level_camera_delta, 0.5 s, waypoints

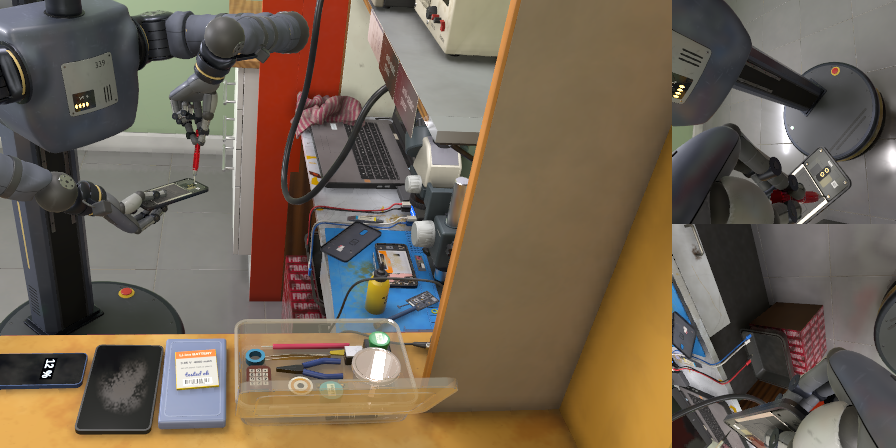R -273 790 1235, 65 -9 75, 21 98 -6, 1, tips 15 36 125, 21 53 125, 4 53 125, -11 50 120, -27 49 109. L -206 669 1287, 5 93 -35, 67 -29 -69, 0, tips 15 -40 125, 25 -52 126, 6 -49 124, -10 -42 58, -22 -41 52. Camera 1711, 6 55 83, 99 -10 0

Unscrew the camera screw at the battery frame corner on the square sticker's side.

R500500500500500500499t502529487i498478488m500496498r500497498l500500500 L500501500498523496500t500493497i498504498m500502499r500500501l501500501
